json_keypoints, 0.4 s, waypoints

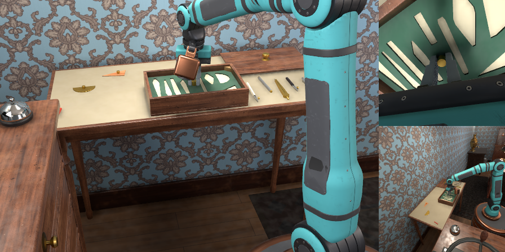R 700 2 58, 0 0 -100, -56 -83 0, 16. Camera -411 651 688, 74 -42 -53, -50 -87 -2
{"arm": {"points": [700.2, 2.3, 177.6, 710.5, 17.0, 57.6, 690.2, -12.6, 57.6]}}

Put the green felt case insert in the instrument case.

{"arm": {"points": [700.9, 2.4, 177.2, 714.1, 21.2, 57.3, 688.1, -16.6, 57.2]}}
